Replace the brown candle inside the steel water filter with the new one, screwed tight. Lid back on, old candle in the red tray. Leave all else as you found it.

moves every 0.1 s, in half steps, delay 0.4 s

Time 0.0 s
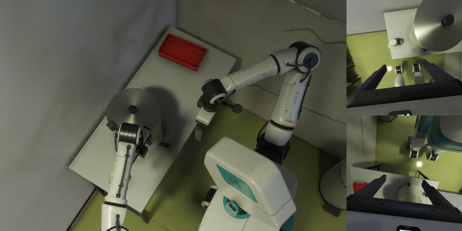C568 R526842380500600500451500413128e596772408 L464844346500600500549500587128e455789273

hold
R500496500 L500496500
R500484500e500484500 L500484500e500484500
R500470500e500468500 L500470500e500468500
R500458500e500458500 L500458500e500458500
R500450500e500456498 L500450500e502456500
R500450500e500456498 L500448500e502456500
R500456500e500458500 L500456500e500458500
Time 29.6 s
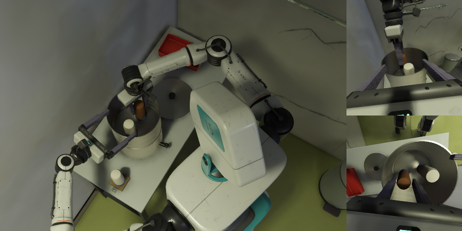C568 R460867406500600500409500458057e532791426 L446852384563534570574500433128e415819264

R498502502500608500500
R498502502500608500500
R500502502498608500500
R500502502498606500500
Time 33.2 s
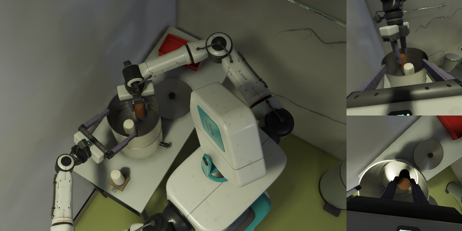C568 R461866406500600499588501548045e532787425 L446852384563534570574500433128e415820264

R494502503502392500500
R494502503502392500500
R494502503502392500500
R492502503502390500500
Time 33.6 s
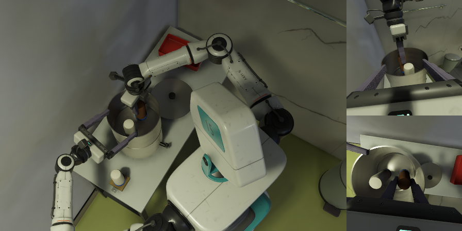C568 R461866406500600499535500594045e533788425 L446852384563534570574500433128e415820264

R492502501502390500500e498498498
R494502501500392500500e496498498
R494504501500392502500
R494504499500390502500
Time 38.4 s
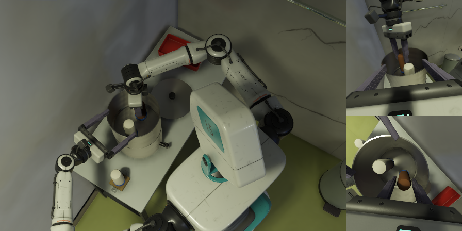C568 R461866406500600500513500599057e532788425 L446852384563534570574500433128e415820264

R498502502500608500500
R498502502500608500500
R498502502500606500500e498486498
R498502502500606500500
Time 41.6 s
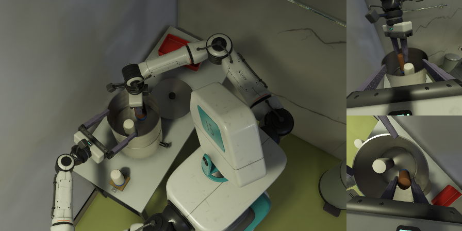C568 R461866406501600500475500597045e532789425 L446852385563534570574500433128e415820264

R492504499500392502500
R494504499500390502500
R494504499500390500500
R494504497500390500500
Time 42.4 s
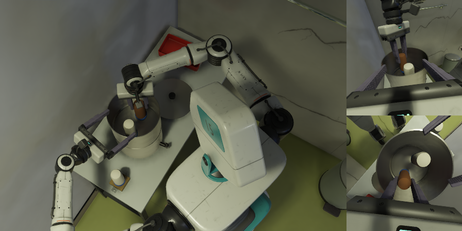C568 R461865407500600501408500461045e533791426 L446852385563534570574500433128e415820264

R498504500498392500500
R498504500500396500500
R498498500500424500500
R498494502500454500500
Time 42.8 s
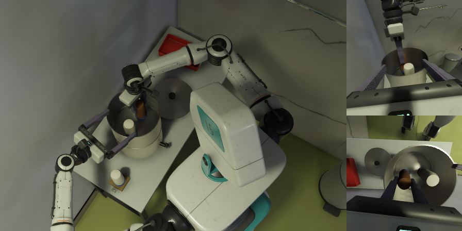C568 R461865406500600500457500410045e533791426 L446852385563534570574500433128e415820264

R498492502500478500500
hold
hold
R498498502500500500511
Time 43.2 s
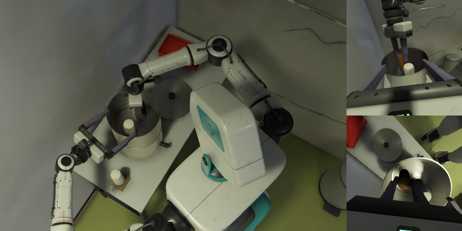C568 R460865406499600500513500401045e533792426 L446852385563534570574500433128e415820264

R498502502
hold
hold
hold
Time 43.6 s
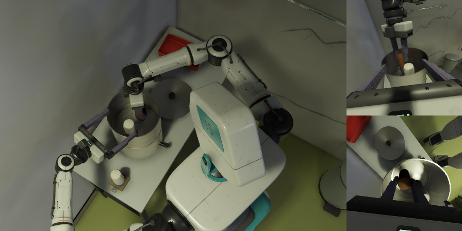C568 R461865406499600500516500401045e533792426 L446852385563534570574500433128e415820264

R500504502500506498500
R500504502500528498500
R500504502498556500500
R500504502498582500500
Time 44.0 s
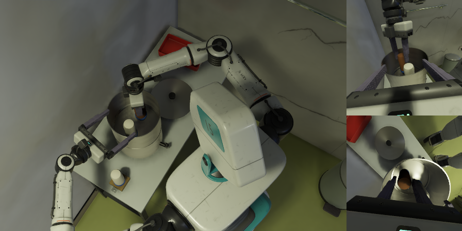C568 R460865406499600500516500401056e533792426 L446852385563534570574500433128e415820264

R498504502500598500500
R498502502500604500500
R498502502500606500500
R498502502500608500500e498490498
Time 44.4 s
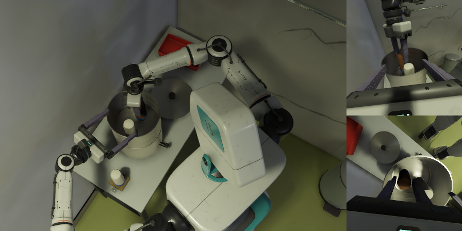C568 R461865406500600500477500403056e533792426 L446852385563534570574500433128e415820264

R498502502500608500500
R500502502498606500500
R500502502498606500500
R498502504500608500500
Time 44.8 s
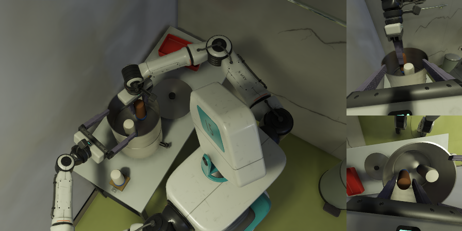C568 R460865406500600501414500448056e532791425 L446852385563534570574500433128e415820264

R498502502500608500500
R498502502500606500500
R498502502500606500500
R498502502500608500500
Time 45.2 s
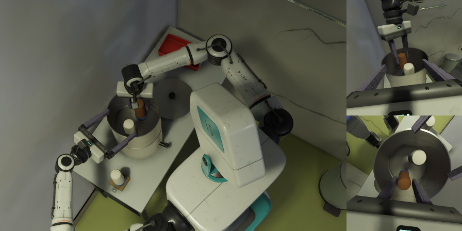C568 R461865406500600501404500526056e532790425 L446852385563534570574500433128e415821264

R498502502500608500500
R498502502500606500500e502490500
R498504502500606500500
R498504502500606500500
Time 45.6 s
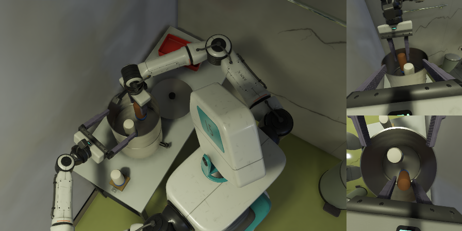C568 R461865406500600500453500588056e532789425 L446852385563534570574500433128e415821264

R500504502500608500500
R498500502500608500500
R498502502500606500460
R498502502500606500460e500488498
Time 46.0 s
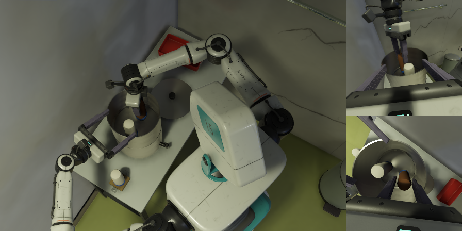C568 R461865406501600500531500595056e532788425 L446852385563534570574500433128e415820264

R500502502500600500460
R498502502500562500500
R498502502500522500460
R496502502500504500490
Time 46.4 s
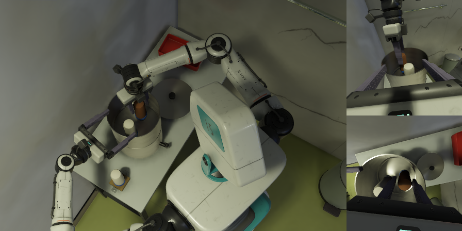C568 R461865406500600500590500543056e532786425 L446852385563534570574500433128e415820264

R496502502500496502490
R496502502500482502490
R496500502498466500500
R496500502498434500500
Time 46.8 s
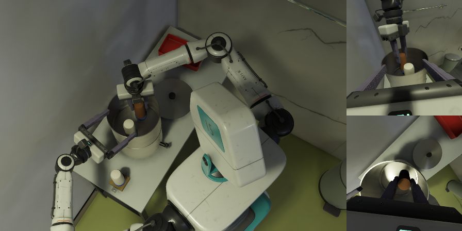C568 R461865406500600500599500516044e532785425 L446852385563534570574500433128e415820264

R496500502498406500500
R496500502498394500500
R496500502498392500500
R496500502498392500500
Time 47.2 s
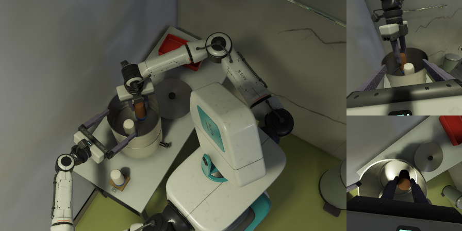C568 R461865406500600500590500543044e532786425 L446852385563534570574500433128e415820264

R496502502498392500500
R496502502498392500500
R496502502500392500500
R496502502500392500500e500500500
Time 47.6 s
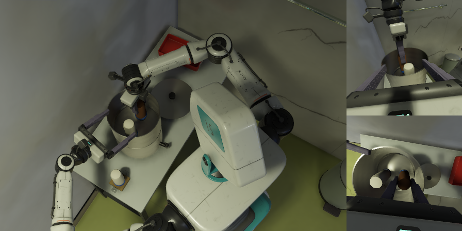C568 R461865406500600500523500597044e532788425 L446852385563534570574500433128e415820264

R496502502500390498500
R496502502500390498500
R496502502500392498500
R496502502500392500500
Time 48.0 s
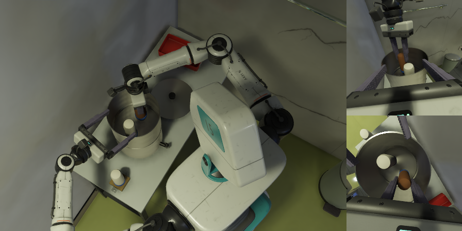C568 R461865406500600500455500589044e533789426 L446852385563534570574500433128e415820264

R496502502500392500500
R496502502500392500500
R496502502500390500500
R496504502500390500500
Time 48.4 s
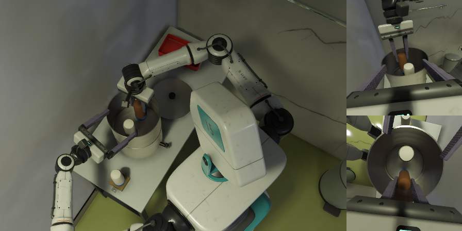C568 R461865406500600500404500529044e533790426 L446852385563534570574500433128e415820264

R496504502502392500500
R496504502502392500500
R496504502502392500500
R496504502502392500500
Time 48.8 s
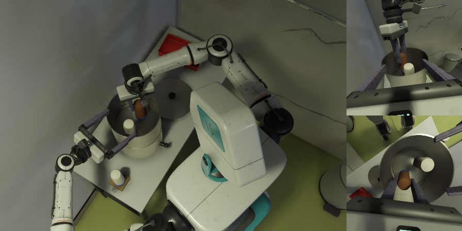C568 R461865406500600500418500442044e533791426 L446852385563534570574500433128e415820264

R496504502500396500500
R496498502500422500500e502494500
R496494502500454502500
R496494502500480502500
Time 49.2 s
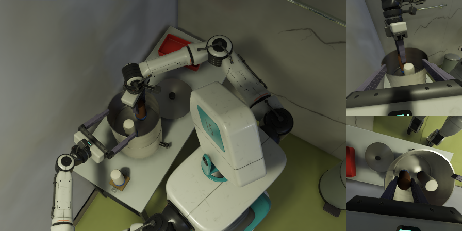C568 R461865406500600500475500403044e533792426 L446852385563534570574500433128e415820264

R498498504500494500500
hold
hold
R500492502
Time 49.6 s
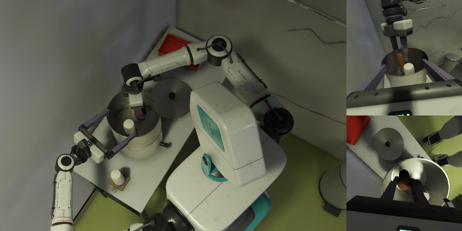C568 R460864406500600500516500401044e533791426 L446852385563534570574500433128e415820264

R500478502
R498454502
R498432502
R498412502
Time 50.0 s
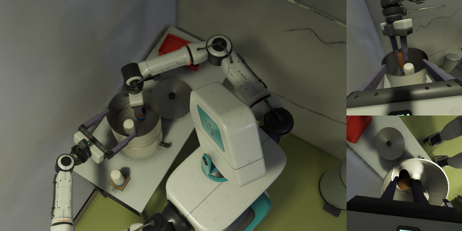C568 R461862406500600500516500401045e533790426 L446852385563534570574500433128e415820264

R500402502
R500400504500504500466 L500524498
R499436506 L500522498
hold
